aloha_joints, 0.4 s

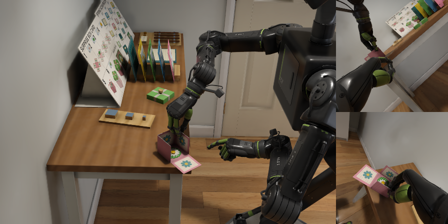R joints 73 33 -86 117 44 -66 54, 437 -5 866, 3 3 -100, 80 59 4, 0, tips 15 41 124, 23 53 125, 6 53 124, -10 40 59, -21 39 53. L joints 28 29 -106 126 -50 -90 89, 277 3 755, 50 -15 -85, -82 24 -53, 0, tips 33 -78 95, 29 -110 122, 5 -40 64, -10 -38 58, -22 -37 55. Torso joints 377. Base. Camera 483 1108 1626, 0 -85 -52, -100 -1 2
[0.488, 0.505, -1.858, 2.202, -0.866, -1.564, 1.553, 0.00, 0.033, -0.078, 0.095, 0.029, -0.110, 0.122, 0.005, -0.040, 0.064, -0.010, -0.038, 0.058, -0.022, -0.037, 0.055, 1.274, 0.569, -1.508, 2.048, 0.772, -1.149, 0.942, 0.00, 0.015, 0.041, 0.124, 0.023, 0.053, 0.125, 0.006, 0.053, 0.124, -0.010, 0.040, 0.059, -0.021, 0.039, 0.053, 0.377, 0.000, 0.000, 0.000]

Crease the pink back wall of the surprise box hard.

[0.488, 0.504, -1.857, 2.206, -0.865, -1.566, 1.550, 0.00, 0.033, -0.078, 0.095, 0.029, -0.110, 0.122, 0.005, -0.040, 0.064, -0.010, -0.038, 0.058, -0.021, -0.038, 0.055, 1.348, 0.625, -1.557, 1.936, 1.067, -0.891, 0.472, 0.00, 0.017, 0.056, 0.118, 0.021, 0.045, 0.122, 0.005, 0.047, 0.121, -0.010, 0.041, 0.057, -0.021, 0.040, 0.052, 0.376, 0.000, 0.000, 0.000]
